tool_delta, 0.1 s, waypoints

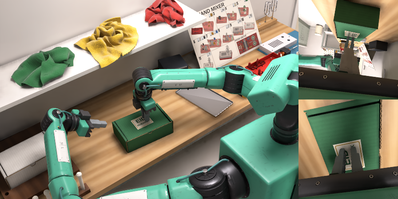R -87 1124 1173, -1 100 5, 48 5 -87, 12. L -247 1049 1064, 74 54 41, -49 -1 87, 0. Base. Camera 1211, -4 66 75, 100 6 0

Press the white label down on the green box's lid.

R501502496501499500540 L500500500499499499540 B500500500
